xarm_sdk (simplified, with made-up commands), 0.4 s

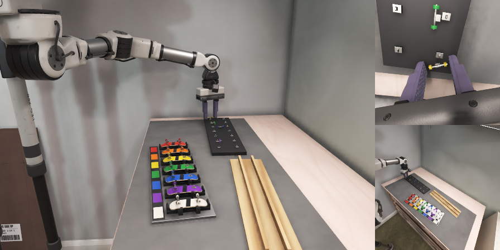R 759 372 37, 1 0 -100, -97 -24 0, 35. Base. Camera 500 -749 375, 13 94 -31, 99 -15 -2
arm.set_servo_cartesian([759.2, 371.9, 36.8, -179.8, -0.3, -76.2])
arm.set_gripper_position(268)
base.move(0.0, 0.0, 0.0)

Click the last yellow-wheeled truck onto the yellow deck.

arm.set_servo_cartesian([759.2, 371.9, 36.5, -179.7, -0.2, -76.2])
arm.set_gripper_position(0)
base.move(-0.1, -0.2, 0.0)
